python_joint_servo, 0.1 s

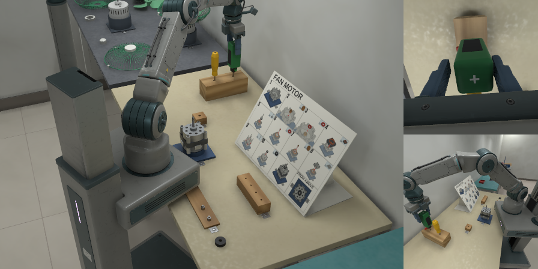R joints -29 49 -17 59 12 70 34, 688 223 197, 6 -2 -100, -34 -94 0, 56. Torso joints 473. Base. Camera -667 -1029 1112, 55 59 -59, 73 -69 -1
arm.servo_j([-0.498, 0.860, -0.301, 1.028, 0.204, 1.230, 0.585])
arm.gripper.move(0.056)
torso.move(0.473)
base.move(0.000, 0.000, 0.000)

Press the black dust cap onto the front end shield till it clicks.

arm.servo_j([-0.493, 0.841, -0.303, 0.965, 0.197, 1.310, 0.592])
